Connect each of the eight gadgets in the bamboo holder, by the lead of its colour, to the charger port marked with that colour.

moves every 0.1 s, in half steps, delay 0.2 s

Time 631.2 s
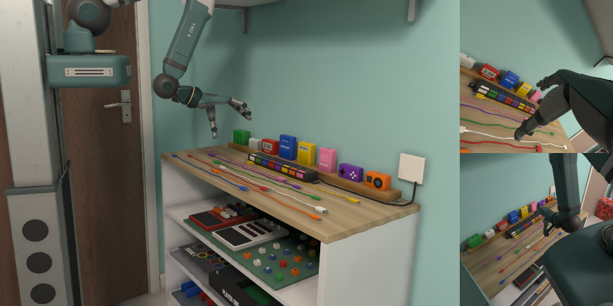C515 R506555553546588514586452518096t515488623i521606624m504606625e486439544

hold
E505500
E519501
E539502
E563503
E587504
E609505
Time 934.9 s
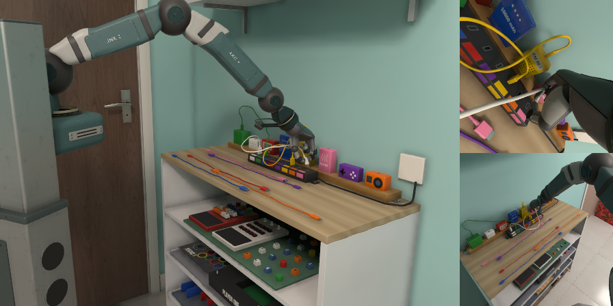C515 R565583544519595475581499559003t518534607i518557608m507545564e467478520

hold
hold
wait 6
R502510499502504499500
R502518499504506499500t500503499i501496498m500499501
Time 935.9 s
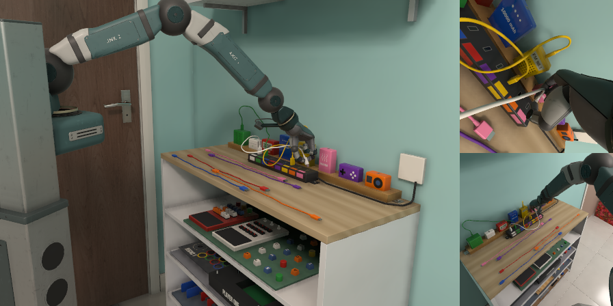C515 R565584544519595475581499559003t518534607i518557608m507545564e467478520

R500518500i501497498
R500512500t500502499m500499502
R501506498m500500502
R503504497m500500502
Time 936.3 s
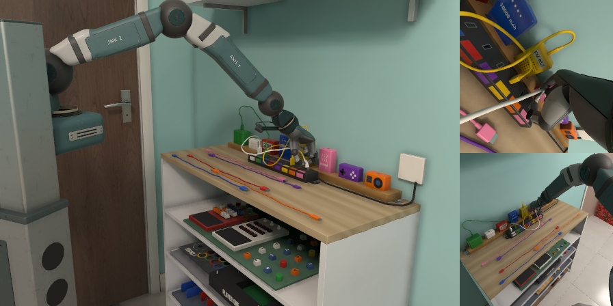C515 R565587544519595477582497557002t518533607i519557608m507544564e468480520

R503502497m500500502
R504500495
R502500494i500497499
R502500494501500498500
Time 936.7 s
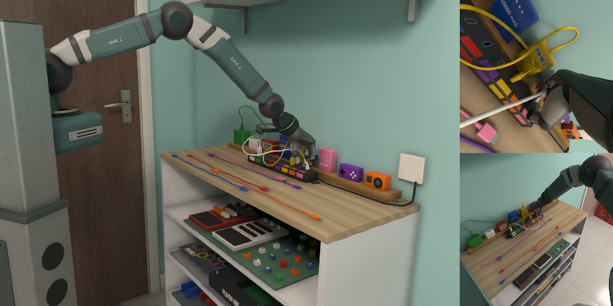C515 R566587543519595477582497557002t518533607i519557607m507544567e468480519

hold
R501500498500500500500
hold
hold
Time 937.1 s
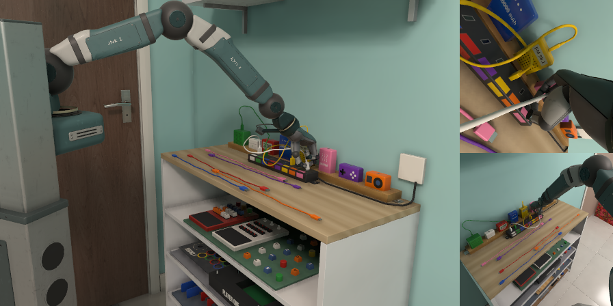C515 R566587542520595477582497557002t518533607i519557608m507544567e468480519

hold
hold
R500498500t500503498m500500501
R500496500t500505498i501495498m500500499
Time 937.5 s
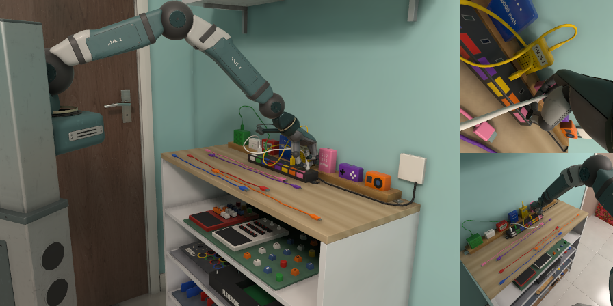C515 R566587542520595477582497557002t518533607i519557608m507544567e468480519

R499490502m500500497
R499484502t500506498
R500478500m500500497
R500480500
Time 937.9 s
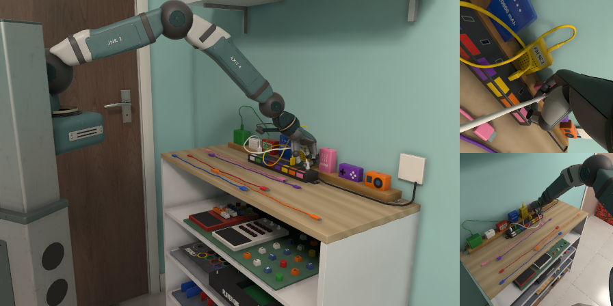C515 R566586542520595477582497557002t518534607i519557608m507544566e468479519

R500488500
hold
hold
hold
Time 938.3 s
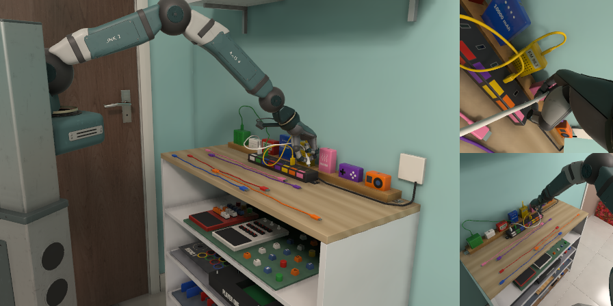C515 R566583542520595477582497557002t518534607i519557608m507544564e467477519

hold
Rm500501499
hold
hold
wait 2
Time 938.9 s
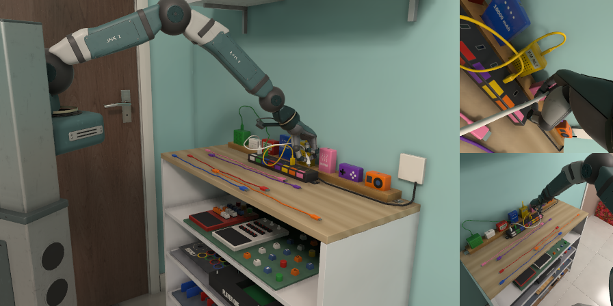C515 R566583542520595477582497557002t518534607i519557608m507545563e467477519

hold
R497494497
R485468486504506499500t501507497i501494497
R468440472507510498500
R444436462509514496500i501493496
R426448459509514496500t501508496
R413464463511514497500t501509495i502491495
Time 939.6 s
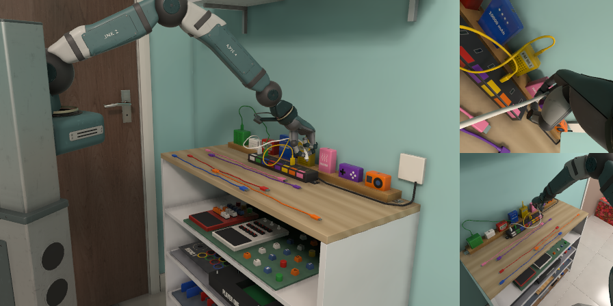C515 R562574539520596479585494553002t518534607i519557608m507545563e461466516

R404474473511512497500t501511494i502490494
R404482502511508497500t501512494i502489494
R409488535513502497500t501514493i502487493
R422494563513496497500t502515492i503486492
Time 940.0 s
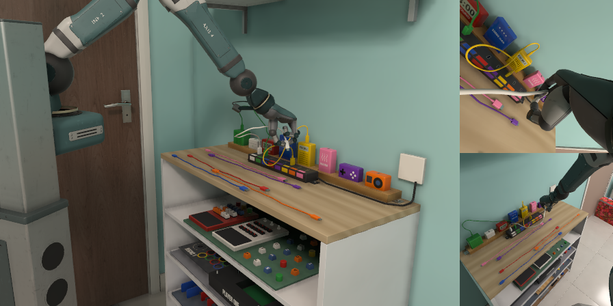C515 R542567532522596485589487544002t518534607i518557608m507545563e449451513

R434500581511492497500
R442502590511488499500
R443504592511488499500t502513492i502488492
R443502594513488499500t501512493i502489493
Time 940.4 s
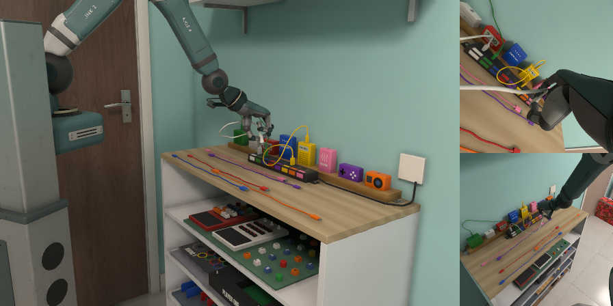C515 R526566547525597495587480545002t518534607i519557608m507545563e443447518

R442502596513488499500t501510494i502490494
R440502595513486499500t501511494
R441502593513486499500t501513493i502488493
R443502594512486501500t502514492i502487492
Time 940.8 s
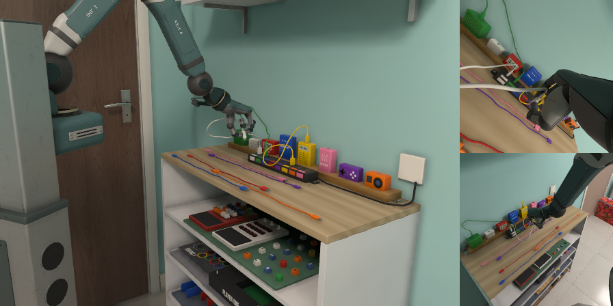C515 R515566566526597506582475551002t518534607i519557608m507545563e439446526

R447502593514488502500t502515492i500487491
R457504594514488502500
R472506594514490502500
R496508588514494502500t502513492i503488492
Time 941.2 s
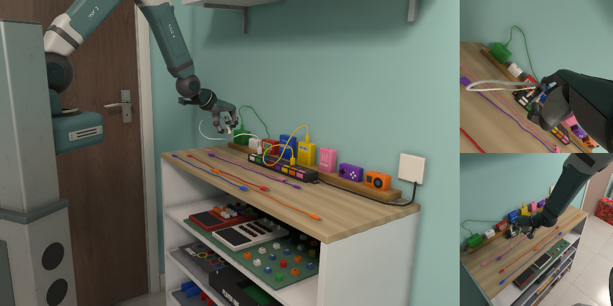C515 R503566586524596517577470556002t517534607i518557608m507545563e436448534

R522508579513500504500t502512493i503489493
R541508568512504503500t502513493i503488493
R553510554510504501500t502514492i502487491
R557510547510506501500t502515492i496487491
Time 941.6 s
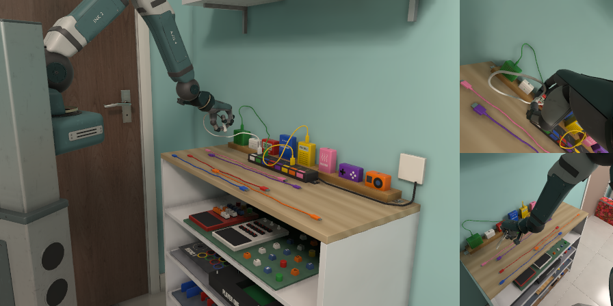C515 R505568604522594526577467555002t518534606i522556608m507545563e439454542

R555508542510506503500
R535504524
R512502508502502499500
Rt503513493i500488492
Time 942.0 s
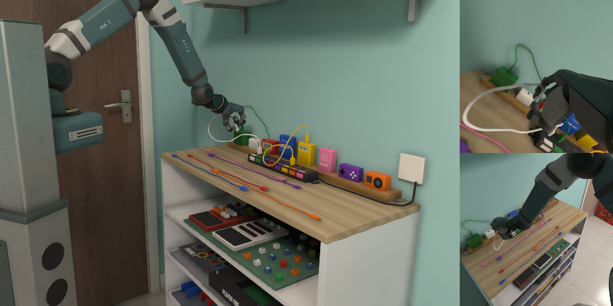C515 R516570614521593531579465550002t517534606i521557608m507545563e444462545

R499500498t503509496i499492495
R499500498500500500500t502507497i499493496
Ri501494496
R500500500
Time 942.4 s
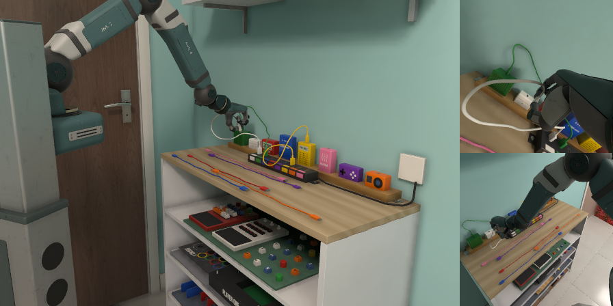C515 R516570614522592532579464549002t519534607i518557608m507545563e444462546

hold
hold
hold
hold
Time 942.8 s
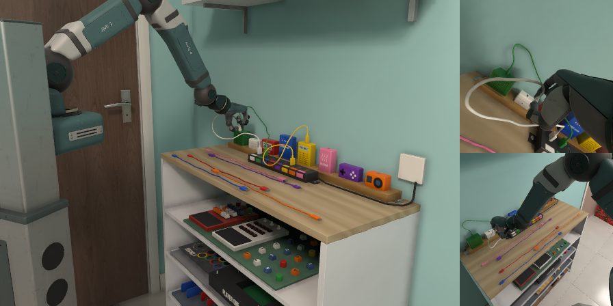C515 R516570614522592532579464549002t519534607i518557608m507545563e444462546

hold
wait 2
R521508514498500499500t501508496i502493496
R542514528i502492496
R552518535498500499500
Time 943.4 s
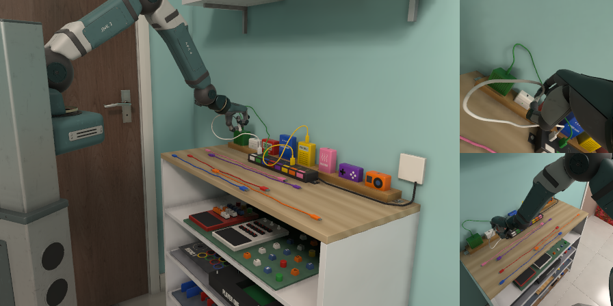C515 R518571615522592532579464550002t519534607i518557608m507545563e445464546

R550518535496498499500t501510495i501490495
R542518528t501512494i501489494
R535518524t501514493i502488493
R528518518501500498500t501513493
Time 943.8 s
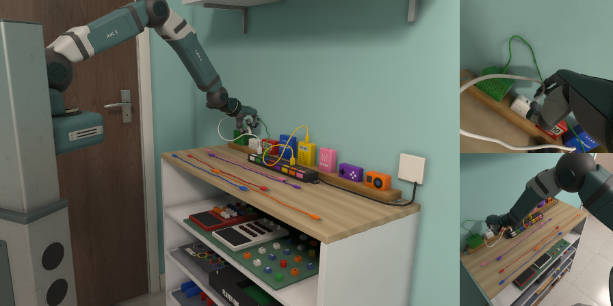C515 R528575623522593530579465551002t519534607i518557608m507545563e449473550

R520514512t501508496i502492496
R509510505
R504506501t500509496
R502508501t500510495i501491495
